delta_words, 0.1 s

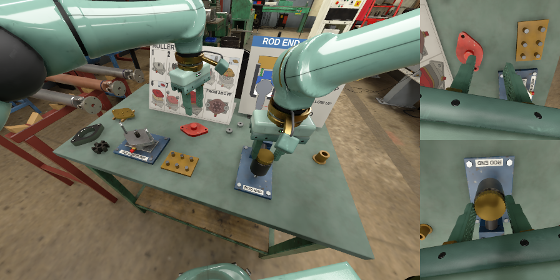R 144 291 218, 0 100 0, -99 0 12, 45. L -49 254 378, 0 100 0, -58 0 -81, 43. Base. Camera 425, 0 73 68, 100 0 0

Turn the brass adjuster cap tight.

R right 1 away 1 cw 1 open 14 L right 1 B500500500
